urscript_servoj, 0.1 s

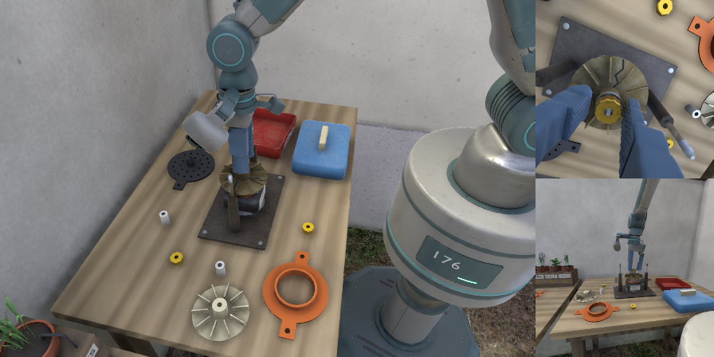R joints 63 28 108 7 45 -2, 282 -451 140, 7 4 -100, 91 40 8, 36. Torso joints 163. Base. Camera 711 -124 620, -61 -38 -69, -52 85 0
servoj([1.1026, 0.4863, 1.8820, 0.1204, 0.7799, -0.0364])
rq_move(152)
set_torso([0.163])
set_base([0.000, 0.000, 0.0000])

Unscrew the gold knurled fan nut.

servoj([1.0994, 0.4805, 1.8934, 0.1033, 0.7280, 0.4915])
